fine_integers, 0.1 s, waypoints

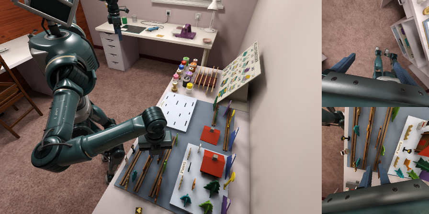R 265 -571 1045, 0 1 -100, 94 -34 0, 20. L 338 244 1201, 0 0 -100, 0 -100 0, 110. Base. Camera 161 -849 1601, 29 64 -71, 91 -40 0
26490,-57142,104546,-25660,-18069,-132,2002,33804,24382,120058,31412,16,7,11000,0,0,0

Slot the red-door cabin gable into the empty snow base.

24670,-63636,101103,-27806,-14642,-90,2002,33818,24365,120086,31418,15,9,11000,-10,-11,-1
